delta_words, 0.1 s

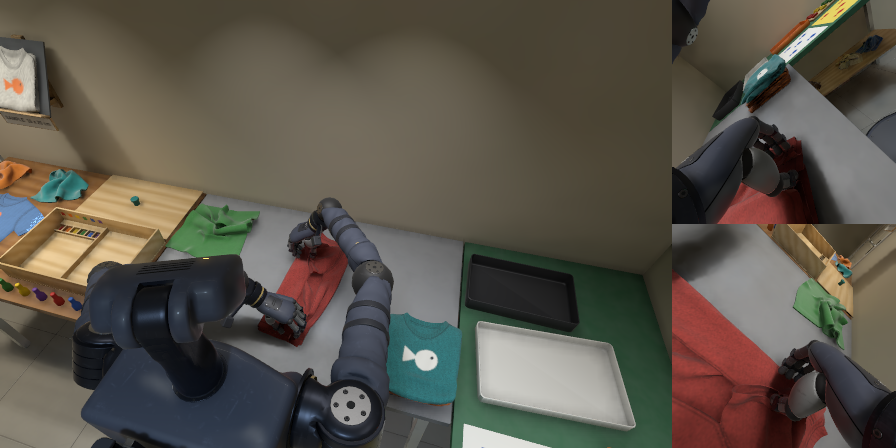R -118 982 806, 9 100 -2, -97 10 21, 32, tips 15 23 125, 21 70 125, 4 70 125, -12 70 122, -27 73 109. L -150 994 537, 16 99 -4, -95 16 25, 31, tips 15 -24 124, 21 -70 125, 4 -70 125, -13 -70 122, -27 -72 109. Base. Camera 1020, -1 72 69, 100 2 0

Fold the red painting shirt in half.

R left 11 up 3 near 2 tipaway 1 cw 3 tipleft 3 close 1t500500500i500500500m500499500r500500500l500500500 L left 16 up 4 away 5 tipaway 1 ccw 3 tipleft 4 open 1t500501500i500500500m500500500l500500500 B500500500
